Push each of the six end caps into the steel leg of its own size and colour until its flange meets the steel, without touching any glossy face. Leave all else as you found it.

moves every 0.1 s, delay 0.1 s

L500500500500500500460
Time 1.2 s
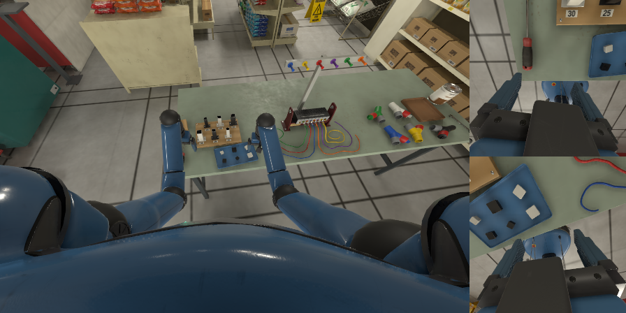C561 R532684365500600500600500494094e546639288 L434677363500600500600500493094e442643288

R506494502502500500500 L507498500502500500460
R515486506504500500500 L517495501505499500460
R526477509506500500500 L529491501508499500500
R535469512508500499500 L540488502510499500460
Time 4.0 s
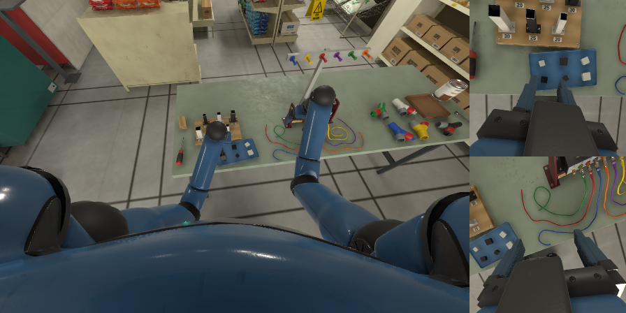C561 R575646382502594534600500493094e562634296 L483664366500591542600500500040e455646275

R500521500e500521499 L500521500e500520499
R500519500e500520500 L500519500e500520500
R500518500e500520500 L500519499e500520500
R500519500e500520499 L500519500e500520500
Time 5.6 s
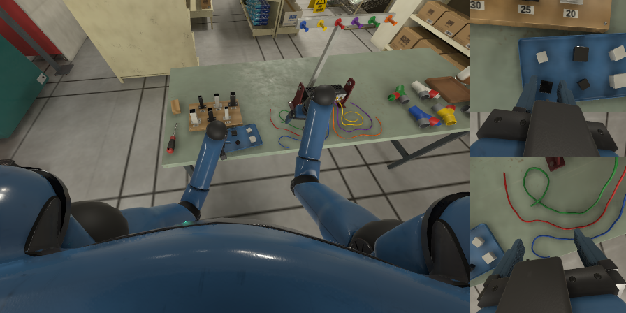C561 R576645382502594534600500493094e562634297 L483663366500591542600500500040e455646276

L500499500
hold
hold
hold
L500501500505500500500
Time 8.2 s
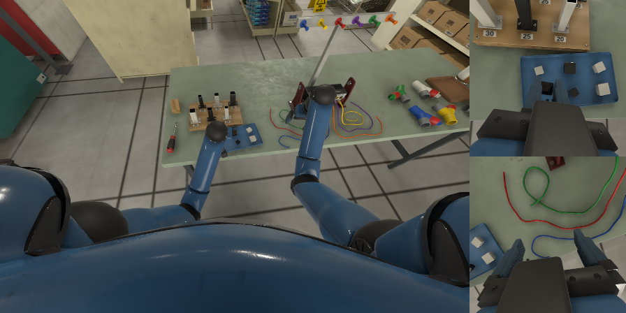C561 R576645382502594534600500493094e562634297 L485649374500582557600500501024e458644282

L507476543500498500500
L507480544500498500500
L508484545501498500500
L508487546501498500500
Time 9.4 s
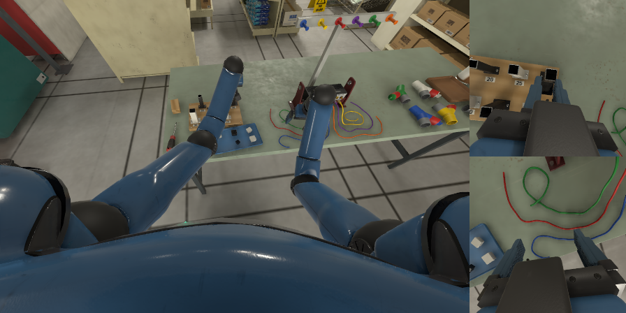C561 R576645382502594534600500493094e562634297 L495634433494582557600500510024e472605327

L502500511
L501500503
hold
hold
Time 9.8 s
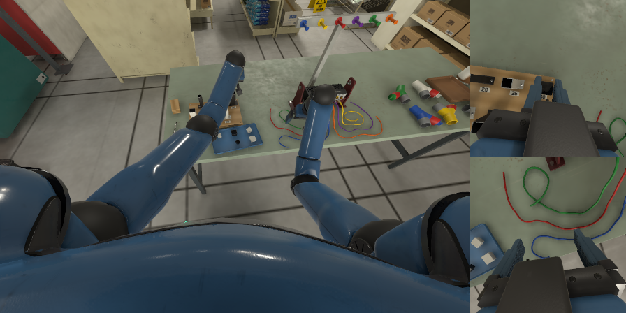C561 R576645382502594534600500493094e562634297 L496634440494582557599500511024e473596331

hold
L492500492
L483499482
L474498473500499500500
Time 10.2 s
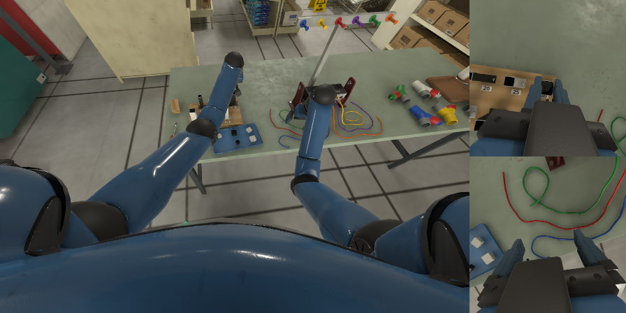C561 R575645382502594534600500493094e562634296 L493634436494582557599500511024e471603328

L467497467
L465499464
L465501464
L465502465499499500500
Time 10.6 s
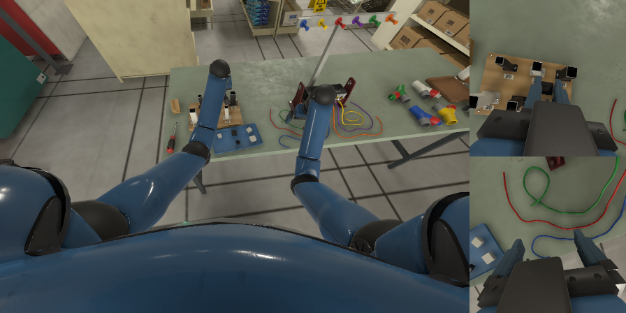C561 R576645382502594534600500493094e562634297 L478634421494582558599500511024e463621317

L467503466
L474503474
L484502484
L493501492
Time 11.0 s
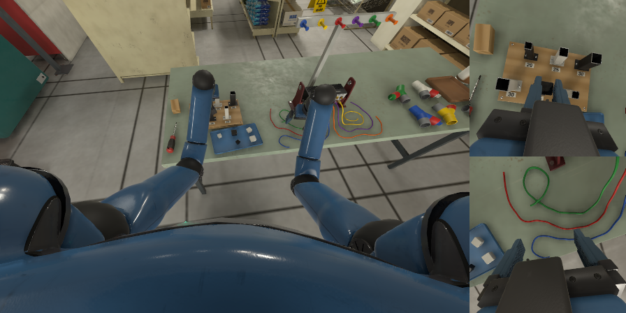C561 R576645382502594534600500493094e562634297 L467635410493582557599499512024e457629310

hold
hold
hold
hold
L499507500500499500500
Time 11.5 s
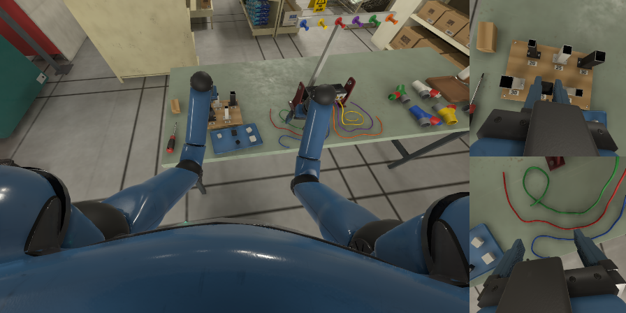C561 R576645382502594534600500493094e562634297 L467635409493582557599500512024e457629309

L499514501
L500515500
L500512500
L500509500
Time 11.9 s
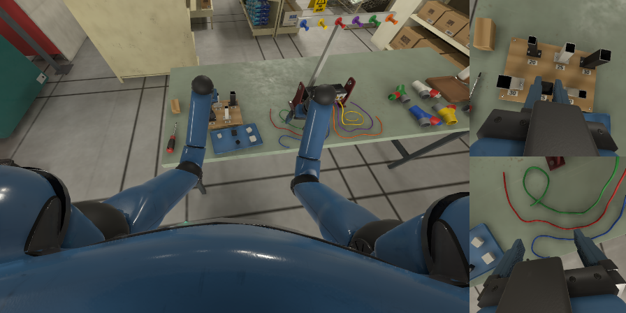C561 R576645382502594534600500493094e562634297 L466640409493582557599500513024e457631307

L500507500
hold
L500503500500500500500
hold
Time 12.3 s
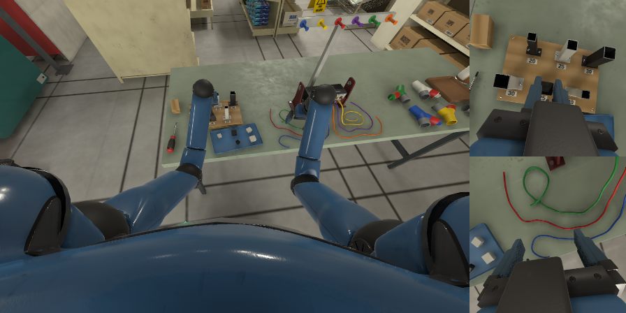C561 R576645382502594534600500493094e562634297 L466642409493582557599500513024e456631307

hold
L500505500
L500509500
L500512500
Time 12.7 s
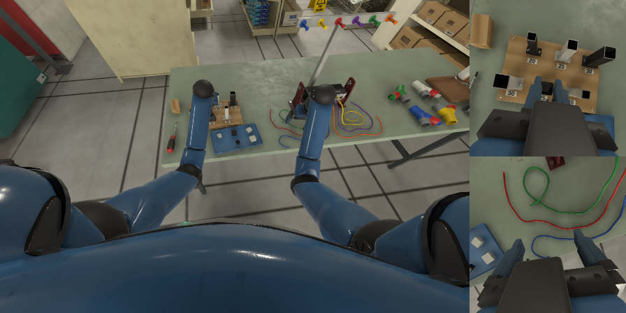C561 R576645382502594534600500493094e562634297 L466643409492582557599500513024e456632306

L500512501
L500513502
L499514502
hold
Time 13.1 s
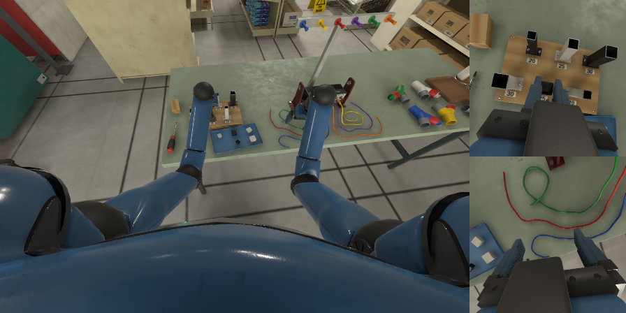C561 R576645382502594534600500493094e562634297 L466645410492581558599500513024e456632306

hold
L500506501
L500502500499500500511
L500501499
hold
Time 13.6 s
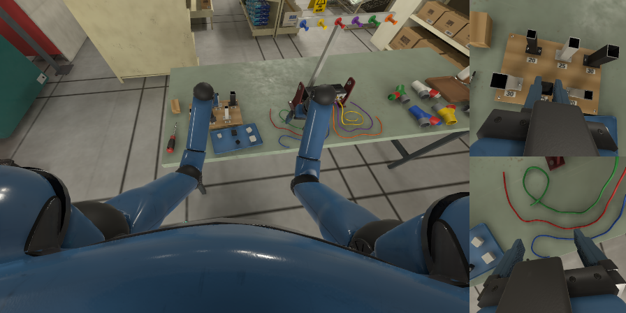C561 R576645382502594534600500493094e562634297 L466645409493582557599500513024e456632305

hold
hold
L500499500
L500498500
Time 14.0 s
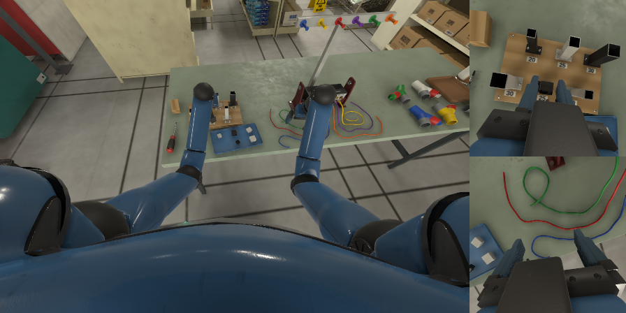C561 R576645382502594534600500493094e562634297 L466645409492582557599500513035e456632305

L504492497
L509486493500500500509
L522488484
L534495476
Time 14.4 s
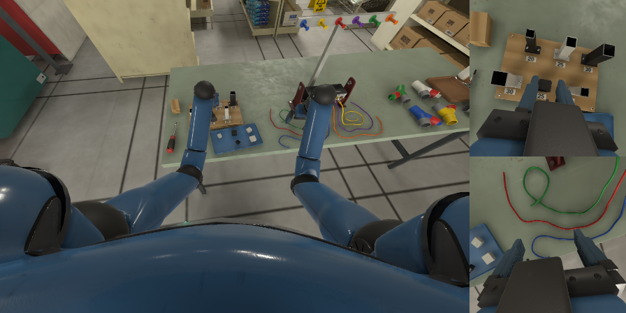C561 R576645382502594534600500493094e562634296 L469641406493582557599500513035e459633304

L538504473
L537513473
L534521475
L532527477500501500500
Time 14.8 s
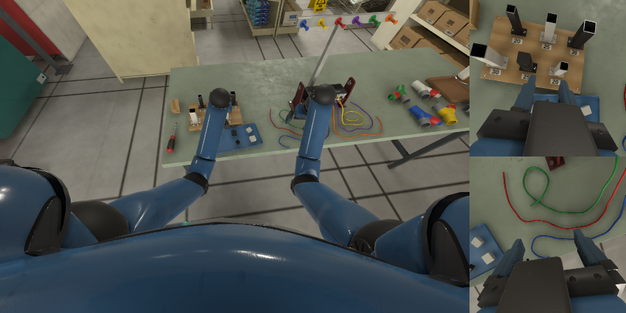C561 R575645382502594534600500493094e562634297 L486644395492582557599500513044e464637296

L528532479
L523535483
L515529490
L507519495
